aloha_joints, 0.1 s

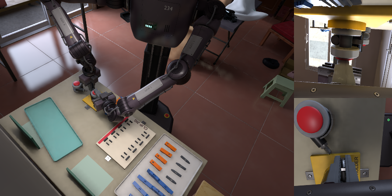R joints 80 76 -119 125 -59 -24 67, 287 -302 47, -1 -2 -100, -91 40 0, 8. L joints 58 -12 -113 39 -17 68 -142, 332 -253 85, -64 -75 -14, 76 -65 1, 0. Torso joints 795. Base. Camera 973 89 908, -64 -6 -77, -22 97 10
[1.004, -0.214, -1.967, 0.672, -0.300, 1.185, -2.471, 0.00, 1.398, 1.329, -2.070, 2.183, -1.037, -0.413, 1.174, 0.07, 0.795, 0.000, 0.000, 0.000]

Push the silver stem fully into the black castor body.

[1.005, -0.215, -1.979, 0.669, -0.306, 1.169, -2.470, 0.01, 1.399, 1.340, -2.071, 2.183, -1.037, -0.412, 1.170, 0.20, 0.795, 0.000, 0.000, -0.001]
